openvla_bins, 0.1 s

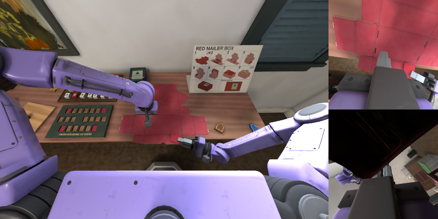R 83 171 590, -94 -20 26, -8 90 43, 7. L -78 36 581, 0 44 90, 100 0 0, 0. Base. Head 0 58. Camera 1363, 0 -53 -85

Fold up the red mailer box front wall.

128 122 128 107 129 127 0 113 134 125 118 127 129 1 128 128 128 128 128
